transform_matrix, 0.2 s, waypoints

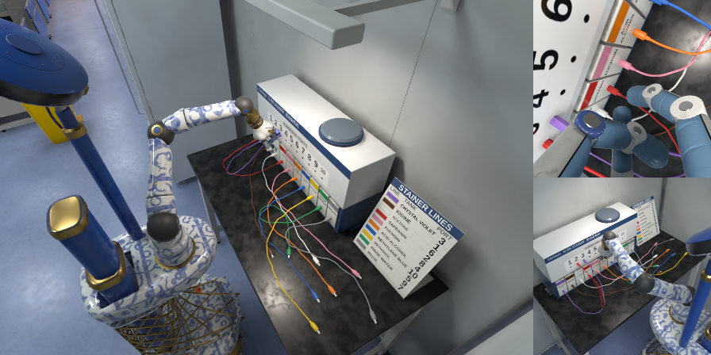R 598 158 1073, 45 -11 -89, -88 10 -46, 21, tips 0 28 102, 12 7 146, -12 7 147. Base. Camera 114 -739 1892, 31 64 -70, 88 -47 -3
matrix: -0.137 -0.881 0.452 0.598 -0.989 0.098 -0.109 0.158 0.052 -0.463 -0.885 1.073; gripper: 0.021; thumb: 0.000 0.028 0.102; index: 0.012 0.007 0.146; middle: -0.012 0.007 0.147
base: 0.000 0.000 0.000

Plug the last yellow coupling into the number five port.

matrix: -0.296 -0.858 0.421 0.571 -0.951 0.221 -0.218 0.066 0.094 -0.465 -0.880 1.047; middle: -0.013 0.007 0.146
